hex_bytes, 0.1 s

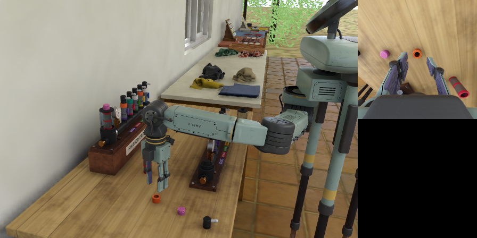R -65 581 902, 0 100 0, -79 0 61, 46. Base. Camera 1459, 1 36 93, 100 -2 0

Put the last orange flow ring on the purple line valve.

8007FF8A38008008009D1800800800
